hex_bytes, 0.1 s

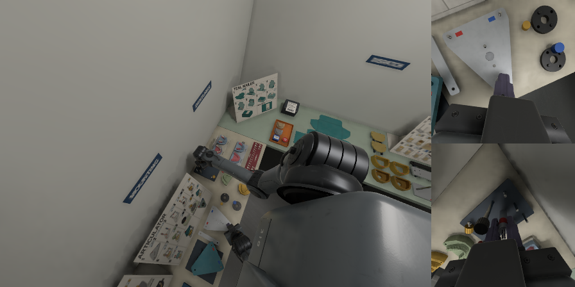R -84 946 337, 0 100 0, -57 0 82, 17. L 78 976 -26, -21 91 34, 86 0 52, 0. Base. Camera 1018, 0 88 48, 100 0 0

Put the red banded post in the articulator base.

7FD7FA7EF800800800FFF800800800800800800FF9800800800
